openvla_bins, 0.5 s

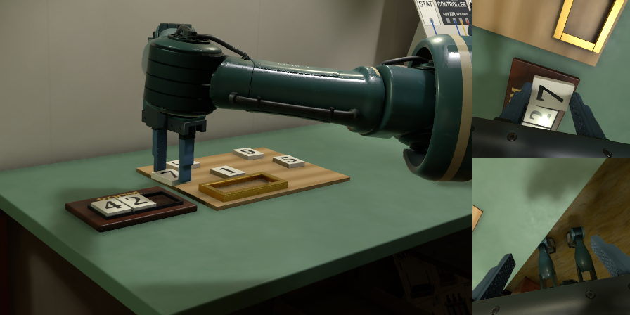R 475 -193 1174, -5 96 27, 100 5 0, 110. L -106 20 1113, -5 96 27, 70 22 -68, 55. Base. Camera 385, 5 -96 -27

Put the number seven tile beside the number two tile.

128 128 128 128 128 128 255 116 142 123 127 142 131 101 128 128 128
